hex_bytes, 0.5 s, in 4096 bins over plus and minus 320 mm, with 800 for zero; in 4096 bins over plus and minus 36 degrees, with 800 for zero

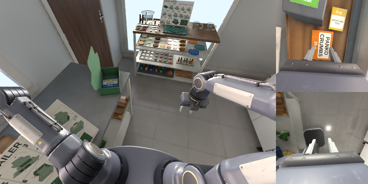R 256 523 285, 0 100 0, 99 0 -15, 40. L -737 629 46, -8 96 -27, -97 -1 26, 50. Base. Head 8 52. Camera 705, 0 79 62, 100 0 0

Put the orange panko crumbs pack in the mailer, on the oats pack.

800800800800800800A227EE7FA88E80E8057F62D5800800800800800
